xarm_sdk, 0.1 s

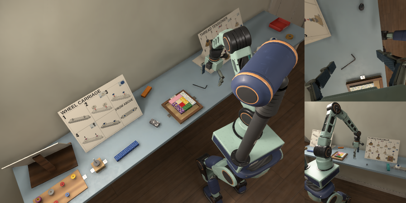R 460 -83 79, 0 0 -100, -98 -20 0, 137. Base. Camera -335 613 1217, 58 -19 -79, -44 -89 -10
arm.set_servo_cartesian([460.2, -83.0, 79.4, 179.9, 0.3, -78.5])
arm.set_gripper_position(841)
base.move(0.0, 0.0, 0.0)

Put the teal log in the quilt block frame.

arm.set_servo_cartesian([468.0, -143.7, 79.4, 180.1, -0.2, -78.4])
base.move(-0.1, 0.0, 0.0)
